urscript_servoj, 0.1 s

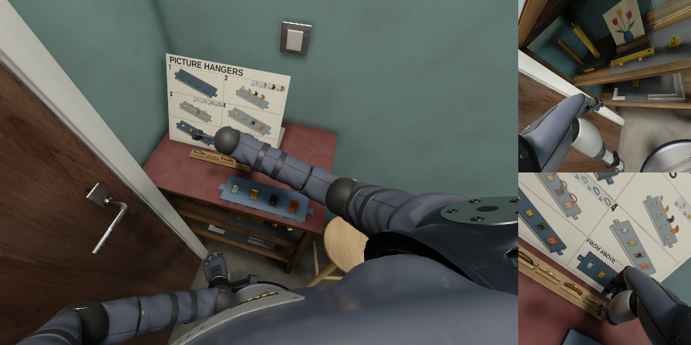R joints 32 15 -46 87 -2 -94 78, 566 -138 911, -3 2 -100, 78 -62 -4, 4, tips 15 33 125, 15 61 126, 7 43 74, -10 40 66, -21 39 59. L joints 27 14 -114 72 -16 -64 121, 290 44 641, 0 0 -100, -100 0 0, 96, tips 15 12 123, 21 -106 124, 4 -106 125, -13 -107 122, -28 -104 102. Torso joints 838. Base. Head -21 57. Camera 115 -25 1535, 50 -20 -84, -37 -93 0
servoj([0.5587, 0.2556, -0.8028, 1.5258, -0.0345, -1.6485, 1.3586]) # right
rq_move(244) # right
set_thumb([0.015, 0.033, 0.125]) # right
set_index([0.015, 0.061, 0.126]) # right
set_middle([0.007, 0.043, 0.074]) # right
set_ring([-0.010, 0.040, 0.066]) # right
set_little([-0.021, 0.039, 0.059]) # right
servoj([0.4748, 0.2450, -1.9915, 1.2571, -0.2835, -1.1184, 2.1203]) # left
rq_move(0) # left
set_thumb([0.015, 0.012, 0.123]) # left
set_index([0.021, -0.106, 0.124]) # left
set_middle([0.004, -0.106, 0.125]) # left
set_ring([-0.013, -0.107, 0.122]) # left
set_little([-0.028, -0.104, 0.102]) # left
set_torso([0.838])
set_base([0.000, 0.000, 0.0000])
set_head([-0.3752, 1.0027])

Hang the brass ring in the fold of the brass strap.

servoj([0.5552, 0.2549, -0.8049, 1.5229, -0.0389, -1.6437, 1.3624]) # right
rq_move(243) # right
set_thumb([0.015, 0.033, 0.124]) # right
set_base([0.000, 0.000, 0.0002])
set_head([-0.3739, 1.0015])
